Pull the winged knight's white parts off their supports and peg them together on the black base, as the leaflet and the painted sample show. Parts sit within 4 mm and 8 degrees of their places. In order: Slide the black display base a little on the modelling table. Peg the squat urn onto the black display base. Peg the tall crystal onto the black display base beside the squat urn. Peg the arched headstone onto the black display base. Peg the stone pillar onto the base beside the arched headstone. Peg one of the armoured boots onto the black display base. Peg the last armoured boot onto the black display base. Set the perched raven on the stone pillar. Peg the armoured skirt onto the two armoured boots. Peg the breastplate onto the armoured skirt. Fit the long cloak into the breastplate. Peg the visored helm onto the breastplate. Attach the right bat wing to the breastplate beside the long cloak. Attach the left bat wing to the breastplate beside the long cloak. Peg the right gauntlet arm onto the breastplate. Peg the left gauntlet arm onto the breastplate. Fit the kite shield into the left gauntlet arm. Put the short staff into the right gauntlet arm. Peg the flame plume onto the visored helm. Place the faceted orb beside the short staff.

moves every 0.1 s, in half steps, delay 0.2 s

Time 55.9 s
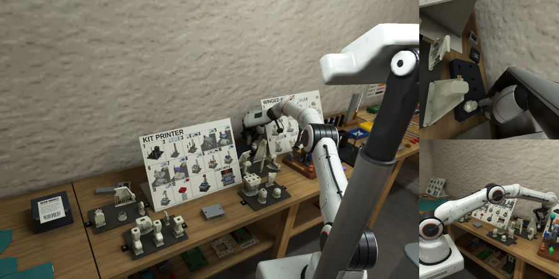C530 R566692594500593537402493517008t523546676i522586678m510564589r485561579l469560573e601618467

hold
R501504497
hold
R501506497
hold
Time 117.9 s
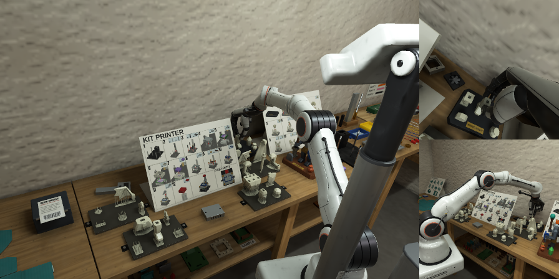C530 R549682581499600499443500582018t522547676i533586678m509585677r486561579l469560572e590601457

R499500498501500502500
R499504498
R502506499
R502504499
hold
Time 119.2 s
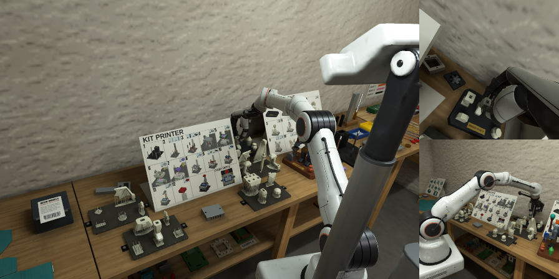C530 R549684581498600499443500582018t522547676i533586678m509585677r486561579l469560572e590601457

R501502497
Rt502519494i498486495m500494498
hold
hold
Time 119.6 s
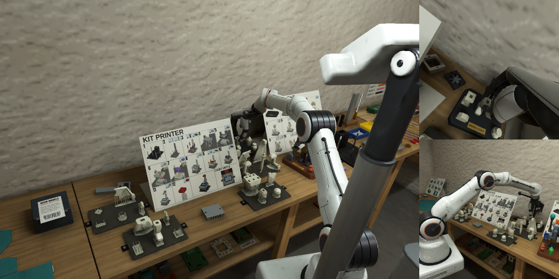C530 R549684581498600499443500582018t521547676i534586678m509585677r486561579l469560572e590601457

R499502498
R499508498
R499512498
R501510497
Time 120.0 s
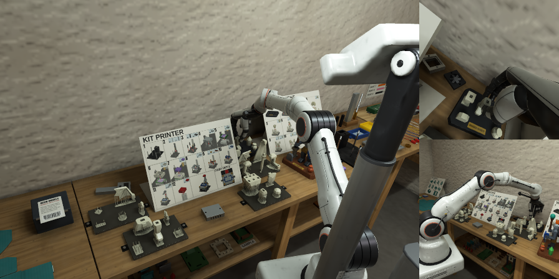C530 R549685581498600499443500582018t521547676i534586678m509585677r486561579l469560572e590601457

R501508497
R501508497
hold
R499502498
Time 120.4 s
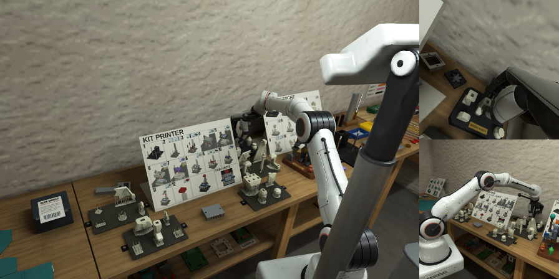C530 R549688581498600499443500582018t521547676i534586678m509585677r486561579l469560572e590602458

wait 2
R501500497t503515496i498490497m500495499
R501498497t501505499i499497499m500498500
Rt500499500i500501500m500501500
Rt500499500i500501500
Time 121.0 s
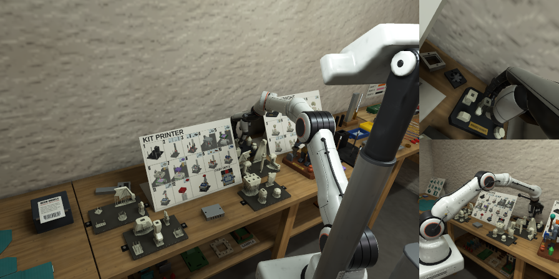C530 R549688581498600499443500582020t521545676i534587678m509585678r486561579l469560572e590602458

Rt500499500i500502500m500502500
Rt500498500i500502500m500503500
Rt500495500i500506500m500508500r500499502l500499502
Rt501491500i500507500m500510500
Rt501494500i500506500m500507500r500497508l501497507
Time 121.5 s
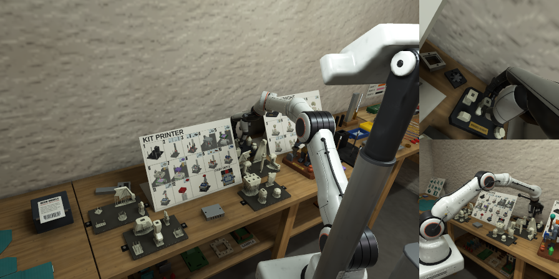C530 R549688581498600499443500582030t520541676i534592678m509592678r486560581l468559573e590602458

Rr500498505l502496506
R502492499r500496506l501498507
R502474499r500498505l501500505
R501452497t500503500i500498500m500498500r500500507l501500505
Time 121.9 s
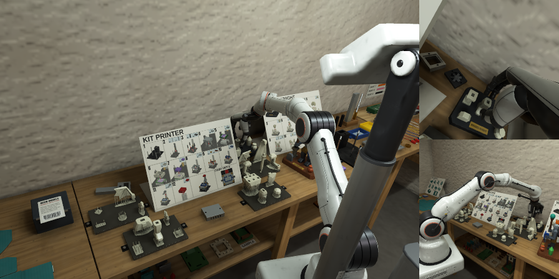C530 R549687581498600499443500582039t521536676i534596678m509597678r486556588l469555581e590602458

R501430497i500499500m500499500r500501504
R501418497t501509498i499496499m500496499r500501499l500500499
R501406497t501500500i500499500m500499500r500500501l500500501
R501394497t500506499i499496499m500496499r500501499l500500499
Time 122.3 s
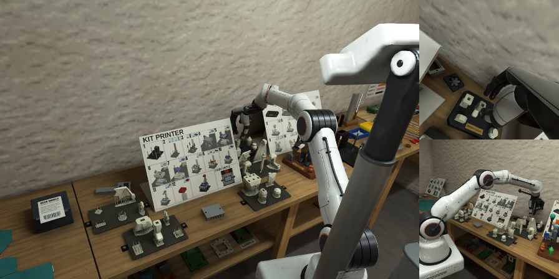C530 R549672581498600499443500582030t522542675i533593677m509594677r486557592l470555583e590599456

R501390497t499497502i500500501m500500501r500500502l500500501
R501392497t500503500i500499500m500498500r500501500l500500499
R500392494500502500500t500496501i500502501m500501501r500500501l501500501
R497394486i500501500
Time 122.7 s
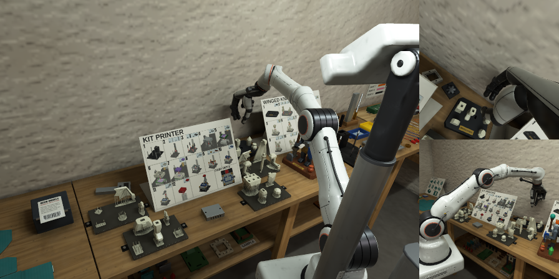C530 R549651581498600499444499583030t521542676i533592678m509593678r486557593l469555584e590599455

R491400467
R485414450499500498500
R479442438
R477472432
